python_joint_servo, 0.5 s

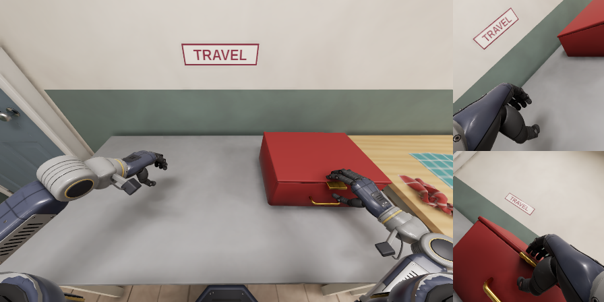R joints 89 12 -29 106 88 -82 -63, 422 -374 962, 70 28 -66, 61 25 75, 54, tips 15 14 124, 21 82 125, 4 83 125, -12 81 122, -27 83 109. L joints 84 75 -78 126 67 -60 22, 443 236 1002, 24 -9 -97, -91 32 -25, 46, tips 15 -16 124, 21 -78 126, 4 -78 125, -13 -78 122, -28 -80 109. Torso joints 539. Base. Head 0 42. Camera 113 2 1408, 74 0 -67, 0 -100 0
right.servo_j([1.547, 0.213, -0.508, 1.841, 1.536, -1.435, -1.107])
right.gripper.move(0.054)
right.move_thumb(0.015, 0.014, 0.124)
right.move_index(0.021, 0.082, 0.125)
right.move_middle(0.004, 0.083, 0.125)
right.move_ring(-0.012, 0.081, 0.122)
right.move_little(-0.027, 0.083, 0.109)
left.servo_j([1.472, 1.310, -1.364, 2.204, 1.162, -1.042, 0.384])
left.gripper.move(0.046)
left.move_thumb(0.015, -0.016, 0.124)
left.move_index(0.021, -0.078, 0.126)
left.move_middle(0.004, -0.078, 0.125)
left.move_ring(-0.013, -0.078, 0.122)
left.move_little(-0.028, -0.080, 0.109)
torso.move(0.539)
base.move(0.000, 0.000, 0.000)
head.move(0.001, 0.733)

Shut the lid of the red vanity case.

right.servo_j([1.543, 0.230, -0.509, 1.850, 1.519, -1.448, -1.071])
right.gripper.move(0.083)
right.move_thumb(0.015, -0.005, 0.125)
right.move_index(0.021, 0.097, 0.126)
right.move_middle(0.004, 0.096, 0.127)
right.move_ring(-0.012, 0.099, 0.121)
right.move_little(-0.028, 0.099, 0.105)
left.servo_j([1.471, 1.312, -1.361, 2.203, 1.164, -1.043, 0.384])
left.gripper.move(0.047)
